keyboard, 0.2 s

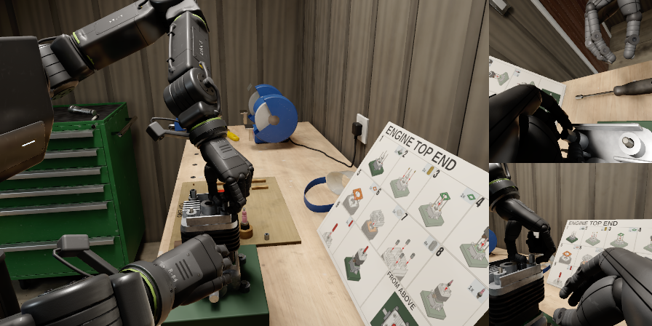R -74 287 399, -4 62 78, 87 -36 34, 11, tips 13 27 105, 18 51 105, 3 51 105, -10 52 102, -23 53 92. L -40 278 520, -3 100 2, -69 -3 72, 7, tips 14 -26 90, 15 -53 92, 6 -36 60, -9 -34 52, -18 -33 47. Base. Camera 462, -1 35 94, 100 4 0

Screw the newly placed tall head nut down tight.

R> w1 L> w3 q24 x1 ring 0 0 1
